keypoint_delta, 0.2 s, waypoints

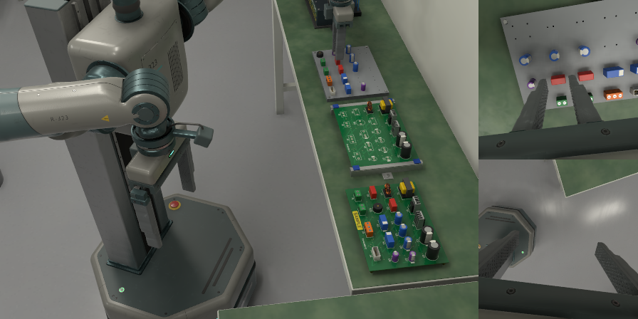R -177 772 684, 0 100 0, -37 0 -93, 128. L 231 985 1490, 0 100 0, 8 0 -100, 36. Base. Camera 1039, -5 69 72, 100 7 0

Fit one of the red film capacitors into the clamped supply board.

R500500500 L500515500500500500500500500 B500500500
